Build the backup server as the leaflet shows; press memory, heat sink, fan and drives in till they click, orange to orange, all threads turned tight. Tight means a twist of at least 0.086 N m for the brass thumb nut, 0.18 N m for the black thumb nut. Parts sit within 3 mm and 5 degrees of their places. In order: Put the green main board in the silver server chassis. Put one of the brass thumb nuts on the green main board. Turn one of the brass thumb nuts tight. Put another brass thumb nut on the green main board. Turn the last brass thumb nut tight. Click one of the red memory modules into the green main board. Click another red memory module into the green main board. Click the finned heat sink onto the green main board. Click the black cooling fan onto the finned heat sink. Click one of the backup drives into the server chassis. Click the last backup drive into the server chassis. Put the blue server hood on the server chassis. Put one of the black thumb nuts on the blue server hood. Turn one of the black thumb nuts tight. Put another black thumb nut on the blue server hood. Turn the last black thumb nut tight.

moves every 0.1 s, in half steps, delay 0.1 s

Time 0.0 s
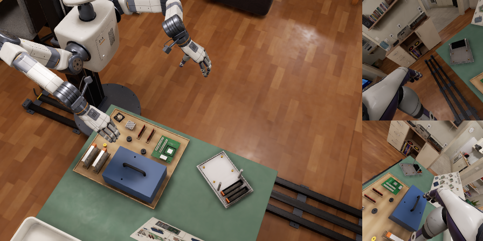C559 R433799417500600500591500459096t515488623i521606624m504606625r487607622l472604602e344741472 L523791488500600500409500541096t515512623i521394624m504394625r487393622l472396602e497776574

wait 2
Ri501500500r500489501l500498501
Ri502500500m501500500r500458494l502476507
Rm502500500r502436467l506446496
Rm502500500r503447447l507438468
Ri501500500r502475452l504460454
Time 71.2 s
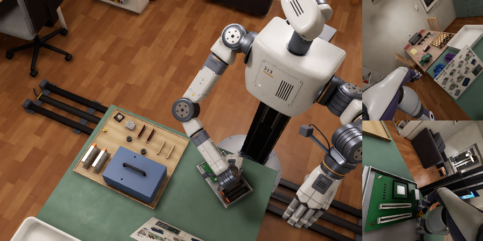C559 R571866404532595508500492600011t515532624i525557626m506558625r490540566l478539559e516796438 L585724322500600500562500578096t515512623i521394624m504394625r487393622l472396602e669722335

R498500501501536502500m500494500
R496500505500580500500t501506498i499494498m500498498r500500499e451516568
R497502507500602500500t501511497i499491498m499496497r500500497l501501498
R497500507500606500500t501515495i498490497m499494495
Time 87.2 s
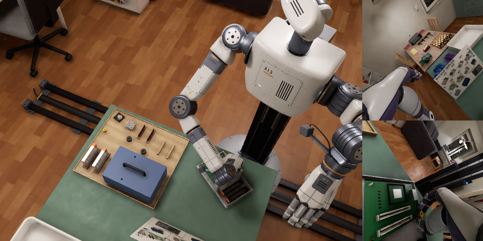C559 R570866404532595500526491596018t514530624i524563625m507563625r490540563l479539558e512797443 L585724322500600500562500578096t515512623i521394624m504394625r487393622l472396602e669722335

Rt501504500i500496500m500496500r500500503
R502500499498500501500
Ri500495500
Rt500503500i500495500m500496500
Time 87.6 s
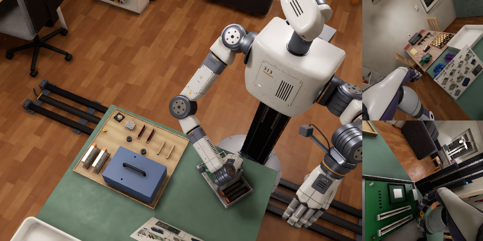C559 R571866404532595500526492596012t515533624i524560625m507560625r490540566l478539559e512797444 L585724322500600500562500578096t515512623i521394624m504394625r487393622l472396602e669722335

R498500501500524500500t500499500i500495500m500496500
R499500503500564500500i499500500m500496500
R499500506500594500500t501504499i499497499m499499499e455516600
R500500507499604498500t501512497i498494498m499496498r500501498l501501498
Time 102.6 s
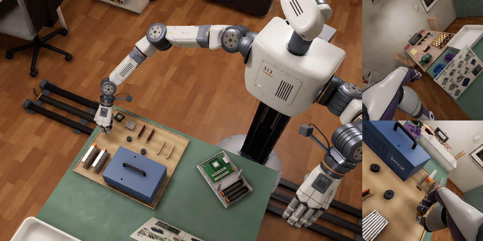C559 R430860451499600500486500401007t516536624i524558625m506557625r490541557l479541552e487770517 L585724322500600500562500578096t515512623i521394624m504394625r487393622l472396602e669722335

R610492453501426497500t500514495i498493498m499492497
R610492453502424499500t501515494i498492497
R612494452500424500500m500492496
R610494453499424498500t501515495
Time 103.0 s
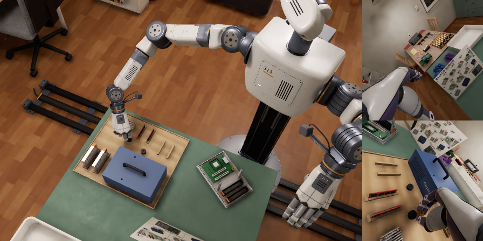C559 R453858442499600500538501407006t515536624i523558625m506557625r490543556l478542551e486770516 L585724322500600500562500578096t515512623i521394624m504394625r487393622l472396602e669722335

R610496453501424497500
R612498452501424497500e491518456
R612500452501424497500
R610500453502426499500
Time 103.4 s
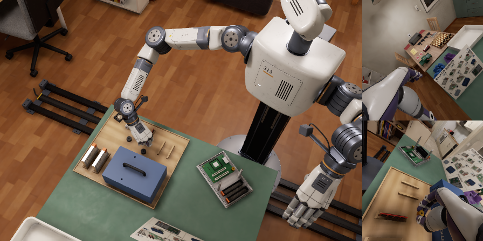C559 R476858432500600500580500440006t515536624i523557625m506557625r490543556l478542551e485774508 L585724322500600500562500578096t515512623i521394624m504394625r487393622l472396602e669722335

R612500452500424500500
R610500453500424500500
R610502453502424499500t500513496i499494498m500494498e501528416
R608504454502426499500t500511496i499495498m500495498e505528409
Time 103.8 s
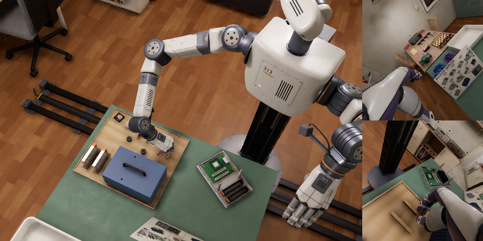C559 R499858423500600500600500491006t515536624i523557625m506557625r490543556l478542551e485780493 L585724322500600500562500578096t515512623i521394624m504394625r487393622l472396602e669722335

R608504454502426499500e512528404
R611506454499426498500t500510496e521532396
R607508455500428500500t500511496m500494497e529530393
R599512458500434500500t500513496i499494498m500493497e535526396
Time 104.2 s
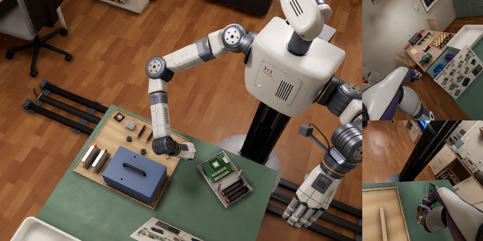C559 R518859415500600500593500536007t515536624i523558625m506557625r490543556l478542551e488785478 L585724322500600500562500578096t515512623i521394624m504394625r487393622l472396602e669722335

R580514465500446500500t500511496i499495498m500494497
R559518476502462499500t500513496i499494498m499493497
R533516488502478499500t500510497i499495499m499495498
R513508494
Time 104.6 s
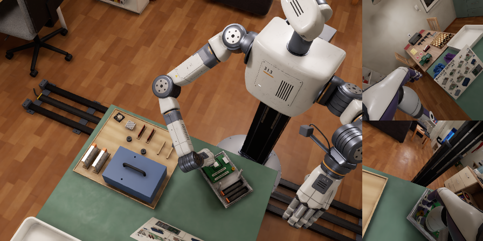C559 R537862408500600500571499571007t515536624i523557625m506557625r490543556l478542551e496790459 L585724322500600500562500578096t515512623i521394624m504394625r487393622l472396602e669722335

Rm500494497
R500500500500500500500i499495498
hold
hold
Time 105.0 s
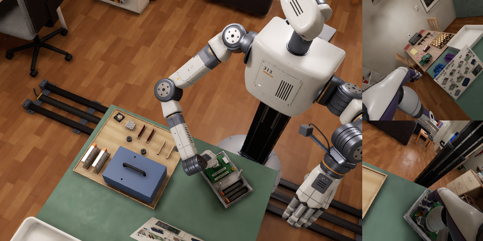C559 R537863408500600501569499572007t515535624i523557625m506557625r490543556l478542551e496790458 L585724322500600500562500578096t515512623i521394624m504394625r487393622l472396602e669722335

R498504501501500494500
R497510502503500491500
R498514504505500492500
R499514503502508496500
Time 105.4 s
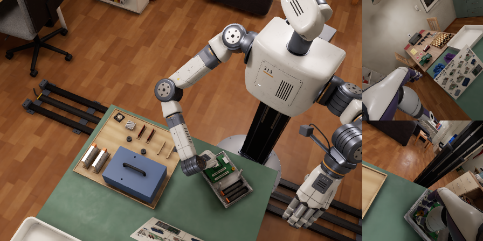C559 R537864408504600502569495572007t515535624i523557625m506557625r490543556l478542551e497791458 L585724322500600500562500578096t515512623i521394624m504394625r487393622l472396602e669722335

R501510502500548500500
R499504503500594500500
R498500504500620500500t500511496i499495498e475506616
R499500506498624501500t500513496i499494498
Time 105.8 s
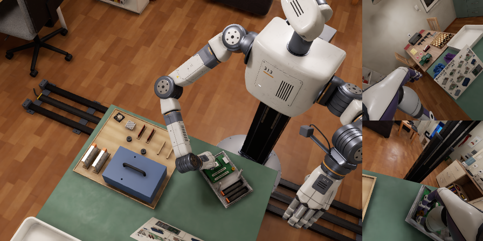C559 R537866408506600501593495536007t514536624i523557625m506557625r490543556l478542551e494793472 L585724321500600500562500578096t515512623i521394624m504394625r487393622l472396602e669722335

R499502506498626501500t501515495i499493498m500492497
R500502504499624498500m499491496
R502500503499612498500i498493497e516506606
R502500503497600499500e543528596
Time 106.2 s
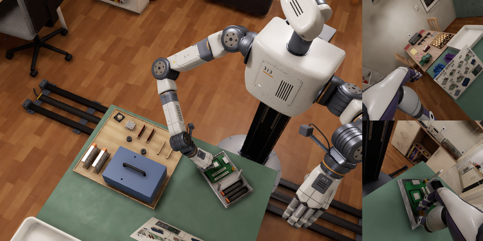C559 R537866409504600497588495452006t513537624i524557625m506558625r490543556l478542551e494794496 L585724322500600500562500578096t515512623i521394624m504394625r487393622l472396602e669722335

R502500503498594501500e559540588
R504502502498594501500
R504502500498594501500
R504500500498596501500e633578555
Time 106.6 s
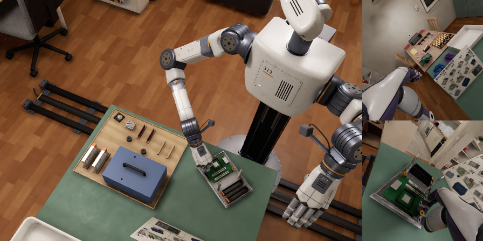C559 R538866409501600495539495408006t513537624i523557625m505558625r490543556l478542551e508803512 L585724322500600500562500578096t515512623i521394624m504394625r487393622l472396602e669722335

R503500498500604500500
R503500498501610502500
R503500498501620502500
R502500499501606502500
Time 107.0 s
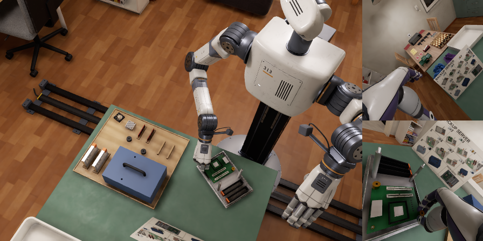C559 R538866409498600495467495406006t513536624i523557625m505558625r490543556l478542551e546820516 L585724322500600500562500578096t515512623i521394624m504394625r487393622l472396602e669722335

R501500502502564503500t503514495
R501500502502524503500
hold
Rt502512496i499493498
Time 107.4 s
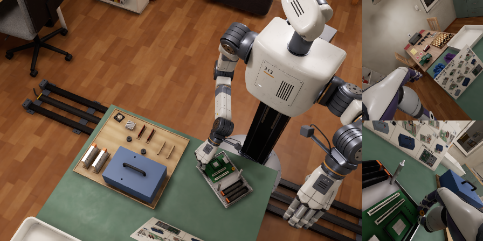C559 R538866409495600497433495426006t514537624i523558625m505558625r490543556l478542551e562823512 L585724321500600500562500578096t515512623i521394624m504394625r487393622l472396602e669722335

Rt501507498i499495499m500494498
R500500500502500496500t500503499i500498499m500498499
R497498499506498491500t499499500i500500499m500501500
R497498499506498491500t499497500i500502500m500503500
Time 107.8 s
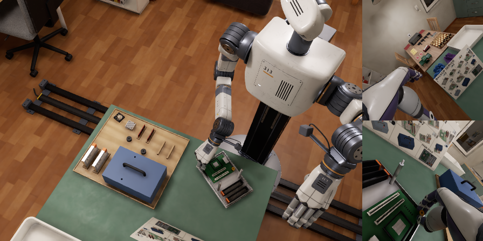C559 R538866409497600498433496426007t514536624i524558625m505558626r490543556l478542551e561823511 L585724322500600500562500578096t515512623i521394624m504394625r487393622l472396602e669722335

R497498499502496496500t500496500i499503500m500504500
R500500500500462500500t500497500i499503500e428490521
R500500500500414500500
R496500500500386500500t500499500i500501500m500501500r500499502l500499501
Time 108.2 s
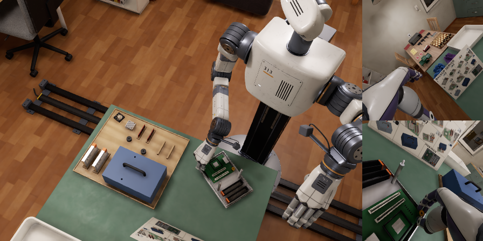C559 R538866409499600500449500414015t514532624i523562625m505562626r490543556l478542551e546821514 L586724322500600500562500578096t515512623i521394624m504394625r487393622l472396602e669722335

R496500500501380497500t500499500
R496500500501384497500r500498506l501498505
R496498500501386497500t501499501i501501501m501501500r500499504l500499504
R496498500499390498500l500499503e389434439
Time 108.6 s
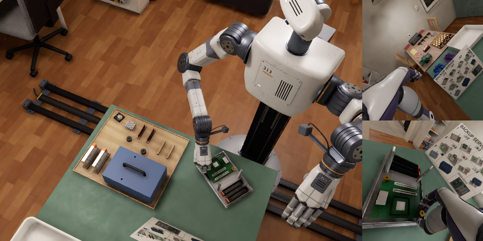C559 R538866409499600501528501404016t514531624i523562625m505563625r490541560l478540554e509806509 L585724322500600500562500578096t515512623i521394624m504394625r487393622l472396602e669722335

R496498500499392498500t501499500i500501500r500500502l501498503
R497498499501388497500l501499503
R498498497501382497500r500500502l501499503
R500498496501376497500r500500502
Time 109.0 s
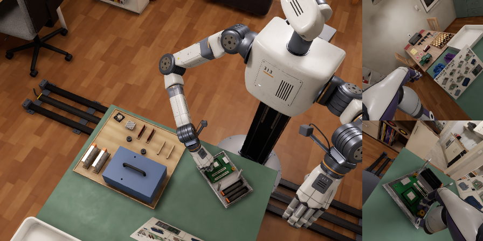C559 R537866409499600500588501452018t515530624i523563625m506564626r490541563l479539558e498799492 L585724322500600500562500578096t515512623i521394624m504394625r487393622l472396602e669722335

R502498496501374497500r500500502
R502498496502374499500t500504500i500496500m500494500r500499503l500501501
R502498496502374499500
R501498497502386499500i500495500
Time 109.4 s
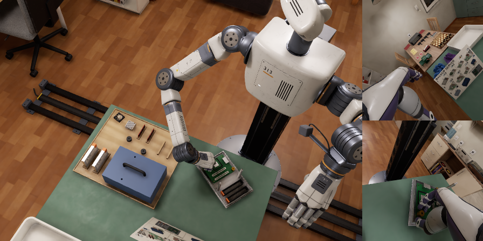C559 R537866408500600499593500538015t515532624i523562625m506561626r490540565l479539559e499798469 L585724322500600500562500578096t515512623i521394624m504394625r487393622l472396602e669722335

R499500498503430501500t500504500i500495500m500499499
R500500500501484502500t500499500i500495500
R498500501501548502500t500503499i500498499m500497499r500500499
R498502501500596500500t501509497i499496498m499493498r500500497l500500498
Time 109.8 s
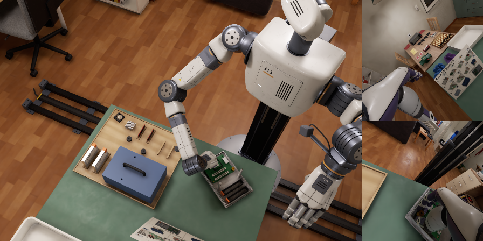C559 R538865408500600500574500568010t515533624i524558626m506559625r490540566l479539559e500797464 L585724321500600500562500578096t515512623i521394624m504394625r487393622l472396602e669722335

R498502501500620500500t501512497
R498500501500626500500t501512496i499495498m499493497r500500497l501500497
R499500503498628501500t501513496i499494498m500493497r500500497
R499500503498626501500t501514495i499493497m500492496r500500497l501501498
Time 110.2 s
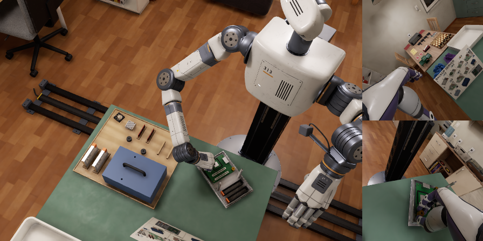C559 R537866408500600501600501491007t516536624i524558625m506558625r490540563l479539557e498800487 L585724322500600500562500578096t515512623i521394624m504394625r487393622l472396602e669722335

R501500502497616499500t501513495r500500497l500500498
R501500502497608499500r500500497l500500498
R501500502497606499500l500500498
R503498501498606501500r500501497l500501498
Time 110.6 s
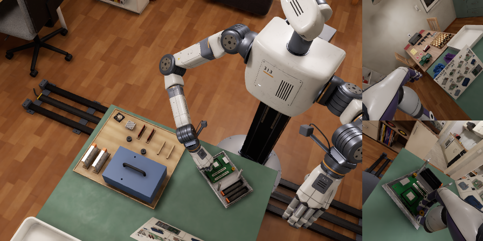C559 R537866409500600501569501428006t516536623i524558625m506557625r491540560l479540555e501801501 L585724322500600500562500578096t515512623i521394624m504394625r487393622l472396602e669722335

R504498500498608501500e612564559
R504498500498612501500
R504498500498618501500r499501499l500501498
R502498499498624501500
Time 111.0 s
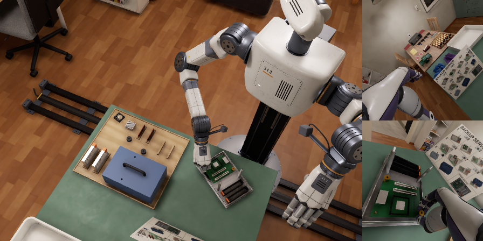C559 R538866409501600500490500400006t516536623i524558625m506557625r491541557l479541553e531816515 L585724322500600500562500578096t515512623i521394624m504394625r487393622l472396602e669722335

R502498499501612502500
R502498499501568502500r500501499
R500498500501526502500t500509498i499496499m500495498
Rt500502500i500499500m500499500r500500501
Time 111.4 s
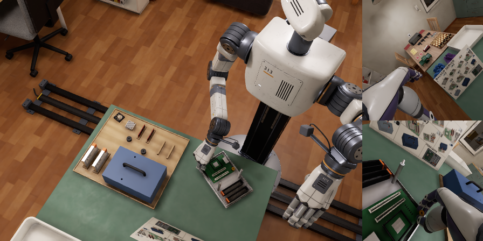C559 R538866409501600500434500425006t516536623i524558625m506557625r490542556l478541551e556823511 L586724321500600500562500578096t515512623i521394624m504394625r487393622l472396602e669722335

R500498500501486502500t500499500i500502500m500501500r500499501
R500500500501442502500t500497500i500503500m500503500
R500500500500400500500e331454533
R498500501499380498500
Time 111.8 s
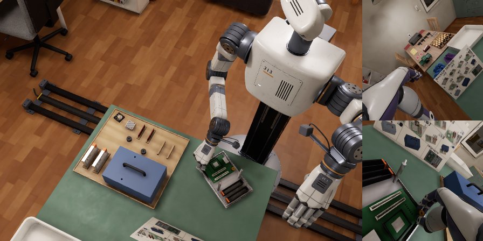C559 R538866409499600501455500410011t516534624i524560625m506560625r490541557l478541551e539819514 L586724322500600500562500578096t515512623i521394624m504394625r487393622l472396602e669722335

R497500502501380497500
R496500500501388497500
R496498500501394497500
R497498499499396498500m500502500l500500501e408442435
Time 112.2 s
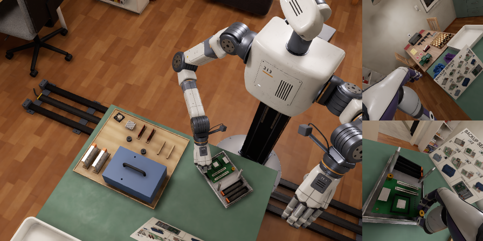C559 R538866409499600501535501406013t516533624i524561625m506561625r490541557l478541551e506803507 L585724322500600500562500578096t515512623i521394624m504394625r487393622l472396602e669722335

R497498499499396498500
R499500498501392497500
R501498497501384497500t500499500i500501500m500501500r500500502l501499502
R502498496501376497500
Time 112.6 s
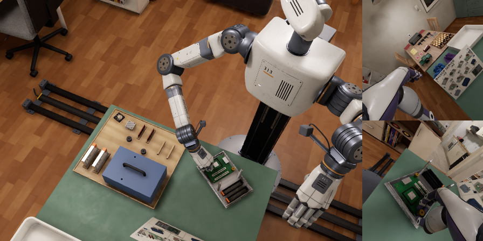C559 R537866409499600500589501455014t516533624i524561625m506563625r490541557l478541552e496797491 L585724322500600500562500578096t515512623i521394624m504394625r487393622l472396602e669722335

R502498496501374497500
R502498496502372499500t499499500r500500503l500499502
R502498496503372501500t499499500i500501500r500500504l500498503
R502498496503392501500t499499500
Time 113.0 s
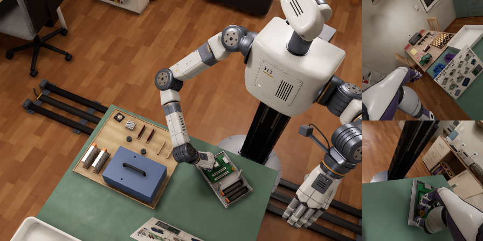C559 R537866408500600499591501541016t516532624i524562625m506563625r490541560l479540554e498796467 L585724322500600500562500578096t515512623i521394624m504394625r487393622l472396602e669722335

R501498497503438501500r500501503l501499503
Rr500500502
Rt500499500r500500502
Rl500500501
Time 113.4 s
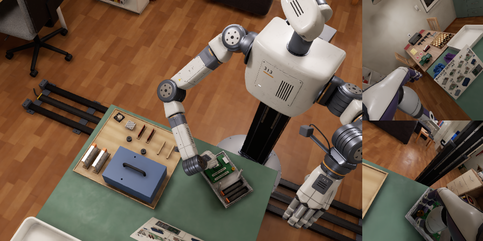C559 R537865408500600500569500572017t515531624i524563625m506563625r490541564l479538558e499795461 L585724322500600500562500578096t515512623i521394624m504394625r487393622l472396602e669722335

Rt500502500i499498500m500497500r500499502l500501502
R502500499500498500500t500504500i500496500m500495500
R503500501
Rt500503500i500496500m500495500
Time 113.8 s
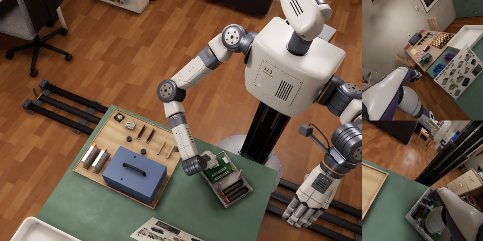C559 R537865408500600500568500573012t515533624i524561625m506560625r490540566l479539560e500796460 L585724322500600500562500578096t515512623i521394624m504394625r487393622l472396602e669722335

R501500502500504500500t500503501i500496501m500495500
R500500500500540500500t500498500i500496500m500500499
R500502500500588500500t500501499i499499499m500498499
R498502501500618500500t501509497i499497498m500496498r500500498l500500499
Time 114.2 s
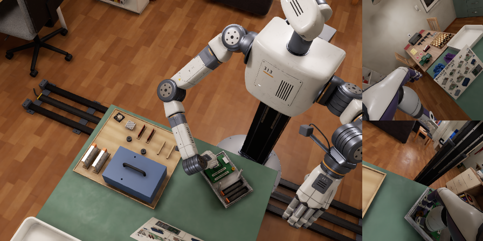C559 R538865408499600500581500559010t515533625i525558626m506558626r490540566l479539560e498797467 L585724322500600500562500578096t515512623i521394624m504394625r487393622l472396602e669722335

R498500504499626498500t502516495i498495497m500492497r500500497l500500497
R498500504499626498500t502517494i498493497m500492496
R499500503500624500500i498492497m500492496r500500497l501500497e501498616
R500500504498618501500t502515495r500500497l501501498
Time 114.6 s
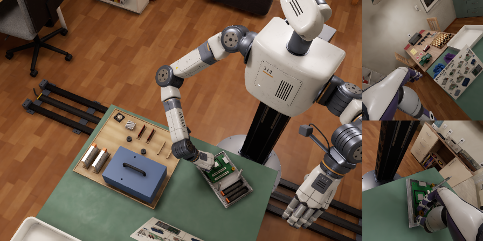C559 R537866408500600501597500475007t515536623i523558625m506557625r490540564l479539557e497799490 L585724322500600500562500578096t515512623i521394624m504394625r487393622l472396602e669722335

R502500503498610501500l501501498
R502500503498606501500m499491496r500500497l500500498
R504500502498600501500e563538571
R506500501498600501500r500500497l500500498
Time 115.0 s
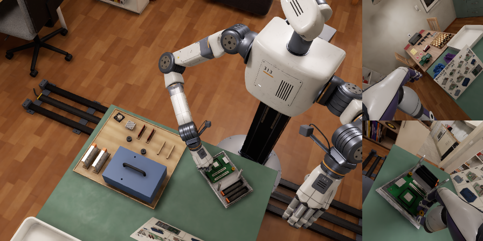C559 R537866409500600501559501419006t515536624i524558625m506557625r491540561l479540555e501800503 L585724322500600500562500578096t515512623i521394624m504394625r487393622l472396602e669722335

R506500501500606500500
R506500501500614500500
R504500500499622503500r499501498l500501498
R504498500499622503500
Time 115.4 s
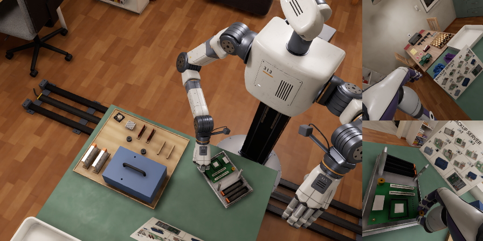C559 R538866409501600500477500403006t515536624i523558625m505557625r491540558l479540553e534817514 L585724322500600500562500578096t515512623i521394624m504394625r487393622l472396602e669722335

R503498501501586502500
R503500501t501512496i499493498m500493497r500501500l500501499
R502500499501508502500t500505499i500497499m500497499l500501500
R503500501501498502500t500499500i500501500m500501500r500500501l500500501
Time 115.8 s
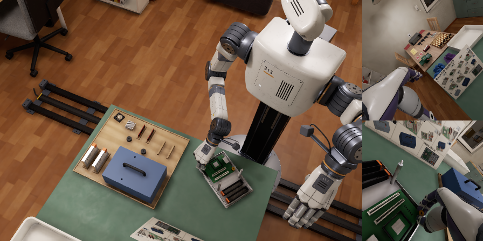C559 R538866409501600500434500425006t515536624i524558625m505556625r490541557l478542551e552822511 L586724321500600500562500578096t515512623i521394624m504394625r487393622l472396602e669722335

R503500501501460502500t500497500i500503500m500503500r500499500l500499501
R502500499501412502500t500496500i500504500m500504500
R500500500500384500500i500503500
R498500501501380497500t500499500i500501500
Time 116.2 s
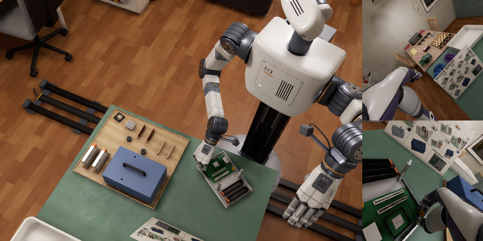C559 R538866409499600500468500405013t515532624i524561625m505561626r490540557l478541552e530816514 L586724322500600500562500578096t515512623i521394624m504394625r487393622l472396602e669722335

R496500500501386497500
R494498502501392497500
R496498500501396497500t500499500i500501500m500502500r500500503l501499502
R497498499499396498500r500500504l501499504
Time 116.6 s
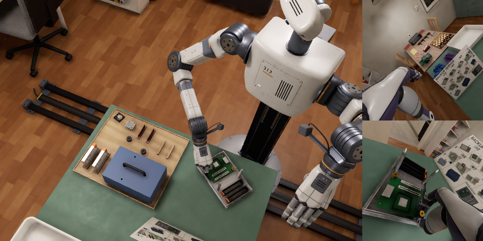C559 R538866409499600501537501407014t515532624i524562625m505561626r490540557l478541552e506803508 L585724322500600500562500578096t515512623i521394624m504394625r487393622l472396602e669722335

R496500498499394498500e459476422
R498500497501386497500r500500504l500499504
R502498496501380497500t500503501i500496501m501495500r500500506l500499504
R502498496501374497500r500500505
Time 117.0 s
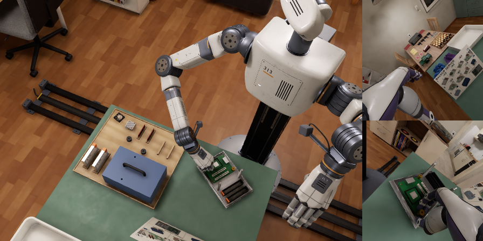C559 R537866409499600500595501467017t515531624i524563625m505563626r490540562l478539557e495796487 L585724322500600500562500578096t515512623i521394624m504394625r487393622l472396602e669722335

R502498496502378499500t500504500i500495500m501494500
R501498497502418499500t500506499i500493499m500500499
R499498498502468499500i500493499
R501500502502536499500t500504499i499496499m500497499
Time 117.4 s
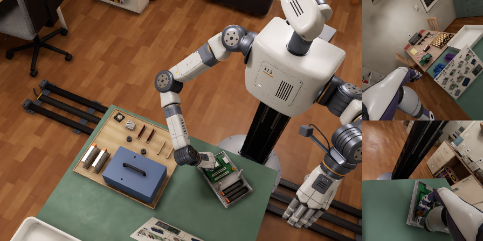C559 R537866408500600500594500534009t515535624i525558626m506559626r490540566l478539559e497796472 L585724321500600500562500578096t515512623i521394624m504394625r487393622l472396602e669722335

R501500502501590502500t501509497i498495498m500492498r500501498l501501498
R499500503501618502500i498495497m500493498r500500497
R499500503500624500500t502512496i498495498l501501497
R499500503497618499500t503513496i498493497m499494497r500500497
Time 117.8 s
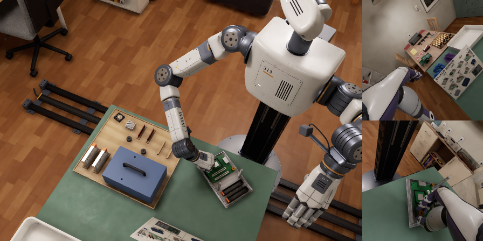C559 R537866408500600501596501474007t514536624i524557626m507558625r490540564l479540557e496797490 L585724322500600500562500578096t515512623i521394624m504394625r487393622l472396602e669722335

R501500502498608501500t503514495i498492497m499493497r500500497l500500498
R501500502498602501500t503515495i498491497m499492497r500500497l500500498
R503500501497600499500t503516494m500492496r500500497l500500498
R504500500497600499500r500500497l500501498
